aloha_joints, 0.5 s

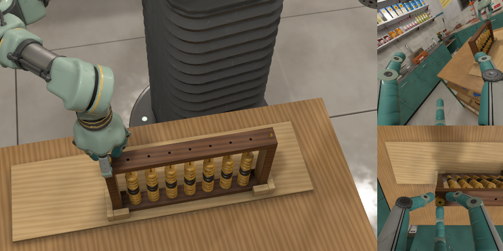R joints 100 59 -88 92 -128 125 117, 498 -388 1059, 0 0 -100, 61 79 0, 27, tips 0 -21 146, 19 11 146, -19 10 147. L joints 15 35 35 118 -110 95 -150, 463 327 1140, 67 -74 -7, -74 -67 -4, 142, tips 0 82 147, 71 -41 147, -71 -41 147. Torso joints 385. Camera 1042 -401 2013, -50 17 -85, 31 95 0
[0.269, 0.613, 0.608, 2.067, -1.914, 1.652, -2.610, 1.00, 0.000, 0.082, 0.147, 0.071, -0.041, 0.147, -0.071, -0.041, 0.147, 1.738, 1.030, -1.534, 1.608, -2.239, 2.175, 2.050, 0.19, 0.000, -0.021, 0.146, 0.019, 0.011, 0.146, -0.019, 0.010, 0.147, 0.385]

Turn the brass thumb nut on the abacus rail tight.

[0.270, 0.613, 0.608, 2.067, -1.914, 1.652, -2.610, 1.00, 0.000, 0.082, 0.147, 0.071, -0.041, 0.147, -0.071, -0.041, 0.147, 1.835, 1.030, -1.673, 1.610, -2.138, 2.078, 1.039, 0.19, 0.000, -0.021, 0.146, 0.019, 0.011, 0.146, -0.019, 0.011, 0.146, 0.385]
